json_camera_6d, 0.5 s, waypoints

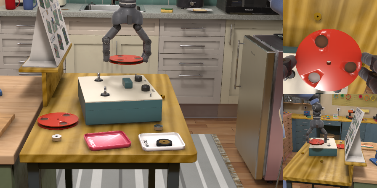R -53 -137 1701, -3 96 29, 98 -3 20, 117, tips 0 -74 176, 15 66 178, -15 66 178. Base. Camera 512, 2 -96 -29
{"arm": {"position": [-0.053, -0.137, 1.701], "rotation": [-0.199, -0.289, 0.936, 0.980, -0.032, 0.199], "gripper": 0.117, "thumb": [0.000, -0.074, 0.176], "index": [0.015, 0.066, 0.178], "middle": [-0.015, 0.066, 0.178]}, "base": [0.000, 0.000, 0.000]}

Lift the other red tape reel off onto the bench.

{"arm": {"position": [0.023, -0.122, 1.780], "rotation": [-0.202, -0.292, 0.935, 0.979, -0.043, 0.198], "gripper": 0.102, "thumb": [0.000, -0.061, 0.178], "index": [0.015, 0.057, 0.179], "middle": [-0.015, 0.057, 0.179]}, "base": [0.000, 0.000, 0.000]}
